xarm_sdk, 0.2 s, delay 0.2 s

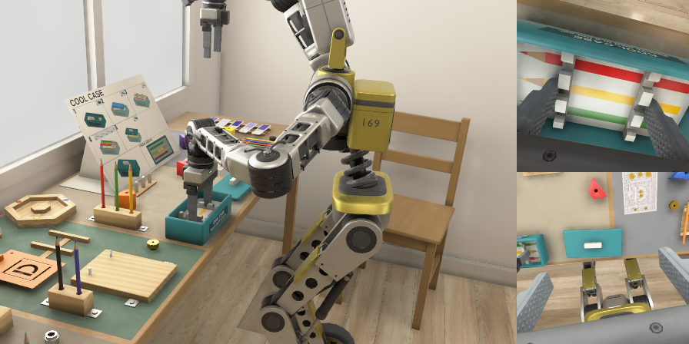R 401 -40 398, 0 0 -100, 0 -100 0, 110. L 342 288 48, 0 0 -100, 14 99 0, 85. Base. Camera 16 1530 654, 14 -92 -36, -98 -17 6
right.set_servo_cartesian([401.5, -39.7, 398.3, -180.0, 0.0, 0.0])
right.set_gripper_position(850)
left.set_servo_cartesian([341.7, 288.3, 48.3, -179.8, 0.2, 172.1])
left.set_gripper_position(659)
base.move(0.0, 0.0, 0.0)

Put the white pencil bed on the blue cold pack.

left.set_servo_cartesian([341.8, 288.3, 47.4, -179.8, 0.2, 172.1])
left.set_gripper_position(760)
base.move(-0.3, 0.0, 0.0)
